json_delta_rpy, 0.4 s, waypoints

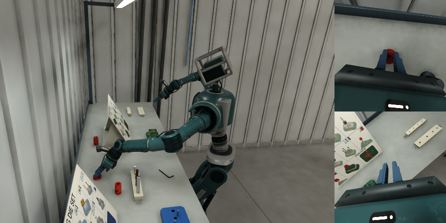R 497 -225 223, 73 1 -69, 1 -100 -1, 13. L 536 530 31, 57 23 -79, 35 -94 -2, 19. Base. Camera -120 1496 817, 27 -90 -35, -95 -31 6

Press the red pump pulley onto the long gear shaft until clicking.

{"right": {"position": {"x": 0.0, "y": 0.3, "z": -0.2}}, "left": {"position": {"x": -5.2, "y": -23.9, "z": 33.4}, "rotation": {"roll": 0.0, "pitch": 0.0, "yaw": -6.3}, "grip": 0.00}}
